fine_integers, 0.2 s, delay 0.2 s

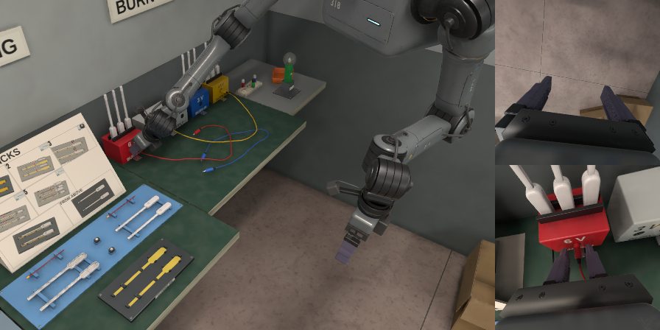R 542 -453 852, 29 -59 -75, -89 -45 0, 32. L 261 299 987, 9 -13 -99, -89 -46 -2, 94. Base. Camera 778 721 1719, -38 -67 -63, -88 48 2
54207,-45315,85245,22409,-13858,8459,3185,26055,29852,98727,26185,-16026,2264,9400,0,0,0

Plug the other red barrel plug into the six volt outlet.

52286,-44962,87301,23137,-12992,8735,3185,26054,29853,98732,26185,-16027,2264,9400,1,-4,0
